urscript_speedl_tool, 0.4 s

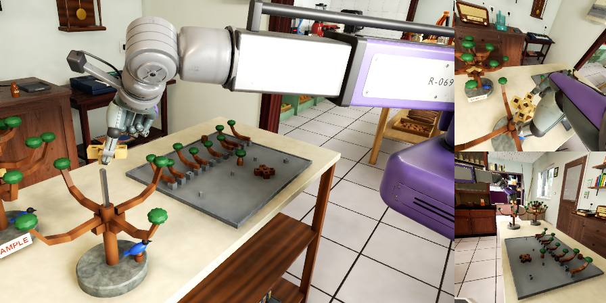R -192 256 551, -35 93 -6, -13 2 99, 34, tips 15 9 122, 15 83 123, 7 32 69, -8 29 64, -17 31 56. Base. Camera 531, 2 42 91, 100 -5 0

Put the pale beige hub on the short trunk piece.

speedl(in_tool([0.010, -0.015, 0.026, 0.01, -0.02, -0.04]), a=5)
rq_move(203)
set_thumb([0.000, 0.000, 0.000])
set_index([0.000, 0.000, 0.000])
set_middle([0.000, 0.000, 0.000])
set_ring([0.000, 0.000, 0.000])
set_little([0.000, 0.000, 0.000])
set_base([0.000, 0.000, 0.000])
